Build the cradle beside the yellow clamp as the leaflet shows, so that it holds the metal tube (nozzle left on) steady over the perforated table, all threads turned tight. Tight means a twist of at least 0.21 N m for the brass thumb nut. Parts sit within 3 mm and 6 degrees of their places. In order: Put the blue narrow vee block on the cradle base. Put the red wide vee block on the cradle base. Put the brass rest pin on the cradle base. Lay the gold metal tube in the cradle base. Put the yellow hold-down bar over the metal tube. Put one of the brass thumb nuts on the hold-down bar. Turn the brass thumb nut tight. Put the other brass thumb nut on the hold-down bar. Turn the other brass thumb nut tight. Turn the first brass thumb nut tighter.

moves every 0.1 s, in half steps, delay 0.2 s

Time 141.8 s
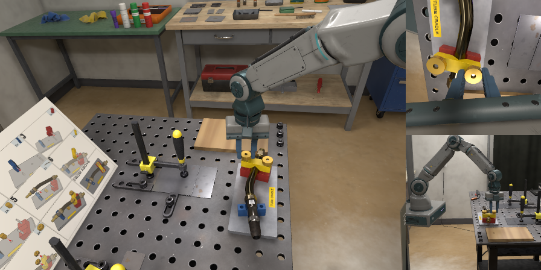C538 R524638396500600500401500514028e573531341

R501498498497610501500
R501498498497610501500
R501498498500610500500
R501498498498608499500e473524466
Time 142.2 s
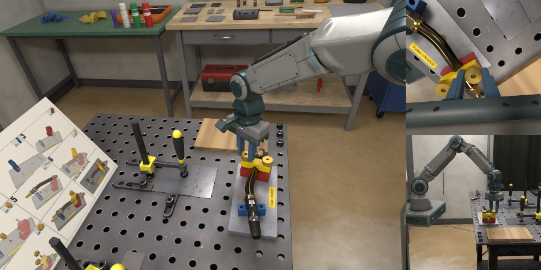C538 R524638396500600500440500580028e569533335

R501498498498608499500
R501498498498610499500
R501498498498610499500
R500498500498608499500
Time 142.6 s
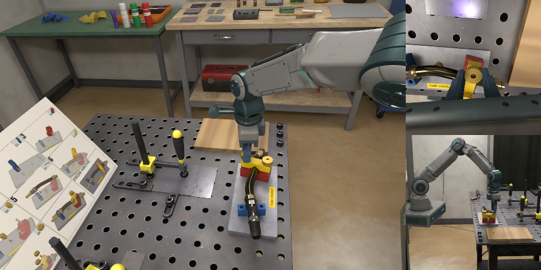C538 R524638396500600500514500599028e564538329

R500498500498608499500
R500498500498602499500
R500498500500566500500
R500498500500526500500
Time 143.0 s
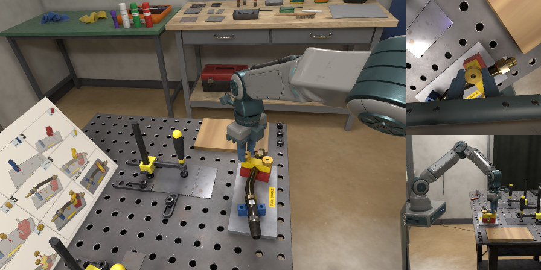C538 R524638396500600500579500561028e559543324

hold
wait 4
R502496501
hold
hold
